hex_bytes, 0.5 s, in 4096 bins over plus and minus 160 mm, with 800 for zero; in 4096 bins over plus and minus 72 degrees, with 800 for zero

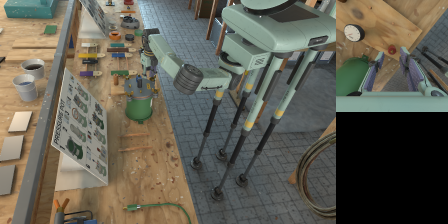R -26 791 1127, 0 100 1, 75 0 66, 40. Base. Camera 879, 7 67 73, 100 -10 0

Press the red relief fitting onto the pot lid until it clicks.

7FC7FEA1C8057F2800AB8800800800
